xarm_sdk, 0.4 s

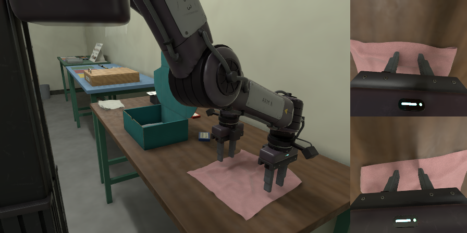R 523 -92 31, 0 0 -100, -98 -20 0, 44. L 482 104 31, 0 0 -100, 98 22 0, 44. Base. Camera 51 -548 446, 32 89 -33, 94 -34 0
right.set_servo_cartesian([523.2, -92.2, 30.6, 179.8, 0.0, -78.4])
right.set_gripper_position(339)
left.set_servo_cartesian([482.1, 104.3, 31.5, -179.9, 0.0, 102.5])
left.set_gripper_position(337)
base.move(0.0, 0.0, 0.0)

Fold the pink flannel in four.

right.set_servo_cartesian([522.5, -92.5, 14.5, 179.9, 0.0, -78.4])
left.set_servo_cartesian([482.4, 104.5, 15.1, -180.0, 0.0, 102.6])
